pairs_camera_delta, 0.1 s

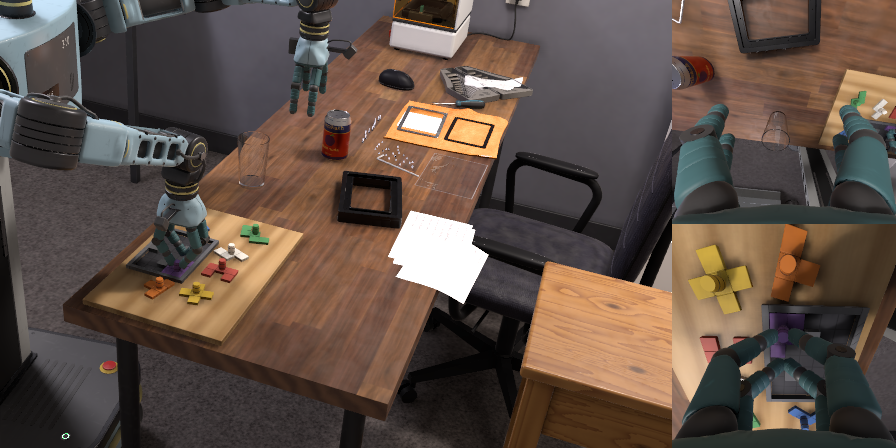R -290 59 1552, -10 85 51, -95 -23 20, 7, tips 19 -12 131, 19 11 131, -19 6 130, -19 -6 130. L -58 -268 1753, -10 85 51, -17 49 -85, 112, tips 19 66 131, 19 -66 131, -19 -66 131, -19 66 131. Base. Camera 1659, 9 -86 -51

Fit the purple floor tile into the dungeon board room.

R: position x=+0 y=+1 z=+1 grip=-7 thumb thumb_x=+0 thumb_y=+9 thumb_z=-3 index index_x=+0 index_y=-15 index_z=-7 middle middle_x=+0 middle_y=-10 middle_z=-5 ring ring_x=+0 ring_y=+10 ring_z=-5 | L: position x=+0 y=+0 z=+0 rotation rx=+0.1 ry=+0.0 rz=+0.0 | base forward=+0 left=+0 turn_left=+0.0
